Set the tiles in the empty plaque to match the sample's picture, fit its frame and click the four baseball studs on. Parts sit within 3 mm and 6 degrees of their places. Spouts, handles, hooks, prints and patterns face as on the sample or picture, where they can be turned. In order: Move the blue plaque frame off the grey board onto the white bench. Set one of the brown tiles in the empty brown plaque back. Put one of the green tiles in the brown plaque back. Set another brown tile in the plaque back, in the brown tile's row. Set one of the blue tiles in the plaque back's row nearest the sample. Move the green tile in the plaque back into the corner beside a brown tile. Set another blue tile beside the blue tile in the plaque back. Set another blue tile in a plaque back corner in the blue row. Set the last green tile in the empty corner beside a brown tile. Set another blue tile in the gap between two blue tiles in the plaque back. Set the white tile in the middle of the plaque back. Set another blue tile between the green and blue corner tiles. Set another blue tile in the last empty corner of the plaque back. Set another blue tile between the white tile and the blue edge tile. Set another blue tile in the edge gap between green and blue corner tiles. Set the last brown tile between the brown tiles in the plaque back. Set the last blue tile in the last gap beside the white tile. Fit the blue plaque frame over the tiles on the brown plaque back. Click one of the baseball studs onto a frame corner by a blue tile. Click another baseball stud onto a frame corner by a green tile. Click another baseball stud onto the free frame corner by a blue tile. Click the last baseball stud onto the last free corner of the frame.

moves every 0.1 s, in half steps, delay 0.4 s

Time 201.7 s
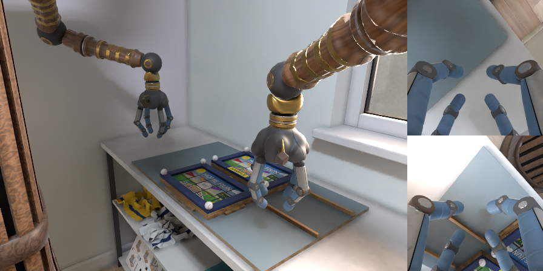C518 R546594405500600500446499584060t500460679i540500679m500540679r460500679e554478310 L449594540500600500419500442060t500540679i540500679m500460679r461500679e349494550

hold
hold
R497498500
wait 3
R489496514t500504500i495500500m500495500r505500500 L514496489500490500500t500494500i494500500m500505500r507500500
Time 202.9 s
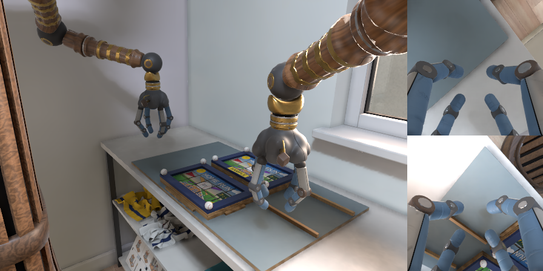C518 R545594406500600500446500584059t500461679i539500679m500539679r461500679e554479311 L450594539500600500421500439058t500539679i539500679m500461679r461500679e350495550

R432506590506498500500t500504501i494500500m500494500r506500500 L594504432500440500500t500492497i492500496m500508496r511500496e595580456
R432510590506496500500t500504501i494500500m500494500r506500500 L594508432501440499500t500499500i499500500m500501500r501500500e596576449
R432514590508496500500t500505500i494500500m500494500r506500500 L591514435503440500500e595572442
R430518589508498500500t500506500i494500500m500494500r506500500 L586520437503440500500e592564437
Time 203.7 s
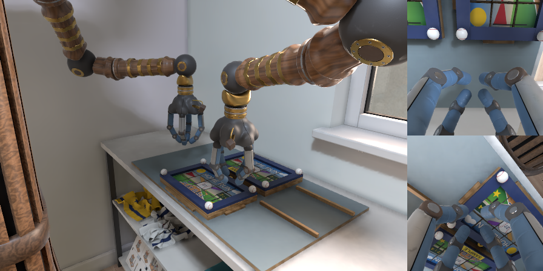C518 R520596441499600509443493582035t500472679i526500679m500526679r474500679e555499341 L485596515499600499491499400027t500524679i523500678m500477678r478500678e384525535

R476540532t500505500i494500500m500494500r506500500 L507516496
R489532514503500500500t500504500i495500500m500495500r505500500
R496518501t500505500i495500500m500494500r505500500 L499498499
Rt500505500i494500500m500494500r506500500
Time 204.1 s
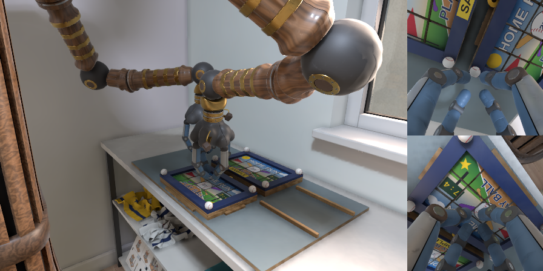C518 R506603460499599513442489580020t500479679i519500679m500519679r481500679e550510359 L499602505499600500524500403029t500524679i524500679m500476679r476500678e398534524

Rt500505500i494500499m500494499r506500499
Rt500505500i493500499m500494499r507500499
Rt500506499m500494498 L499502499
R500504500501500499500t500503498i495500497m500494497r505500497 L499514499
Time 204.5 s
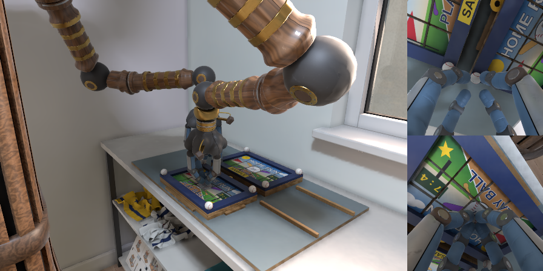C518 R502611465499599514442488580008t500485679i513500679m500513679r487500679e546515364 L500604505500600500524500403029t500524679i524500679m500476679r476500678e398535523

R501510499503500500500t500506497i490500495m500489495r510500495 L497528497
R500512497t500507497 L497526497
R500510497t500507497 L497518497t500497500i497500500m500503500r502500500
R499510499 L499510499t500495500i495500500m500505500r504500500
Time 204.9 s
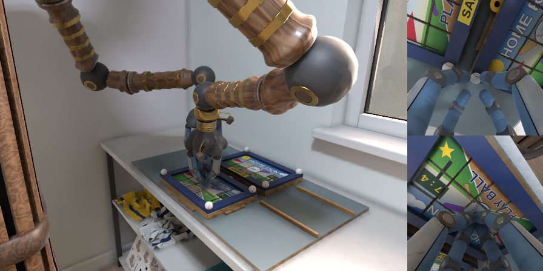C518 R503611464499599514442488580004t500488681i511500681m500512681r488500681e546515363 L501604505500600500523500403029t500524679i524500679m500476679r476500678e398535523

R499514499t500514492i479500488m500478487r521500488 L499506499t500494500i495500500m500505500
R499518499t500522486i468500478m500467477r533500477 Lt500494500i494500500m500505500r505500500
R499520499t500525482i463500472m500461470r538500471 Lt500494500i494500500m500505500r505500500
R500522500t500525483m500462471 Lt500500499i499500499m500501499
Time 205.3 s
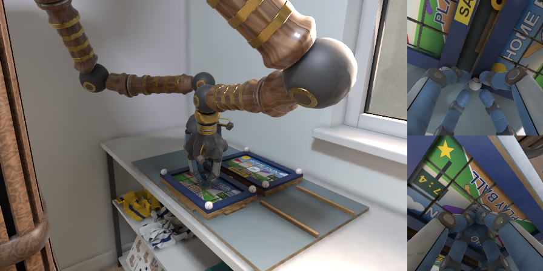C518 R503612464499599515442487580002t500489680i511500681m500511681r489500681e546515363 L500610504500600500523500403029t500524679i524500679m500476679r476500679e397536521

R501522501r537500472
R501522501t500524484 Lt500489494i485500492m500515492r512500493
Lt500481490i474500485m500525486r522500486
L500498500t500481491i473500485m500525486r522500486
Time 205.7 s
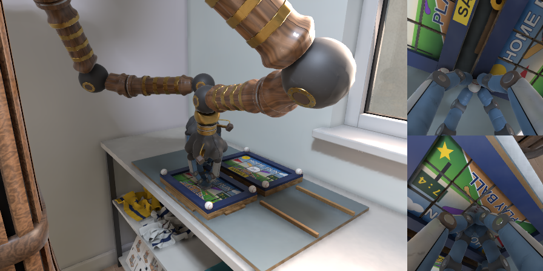C518 R503613464499599515442487580000t500491679i509501680m499510681r490500681e546515363 L500610504500600500523500403019t500518680i519500680m500480680r481500679e397536521

L499496501t500481490i473500484m501526485r523501485
L499492501t500483490i475500485m501524485r522501486
L499492501t500482489i474500484m501526484r523501485
L499490501t500480487i471500481m501529481r526501482
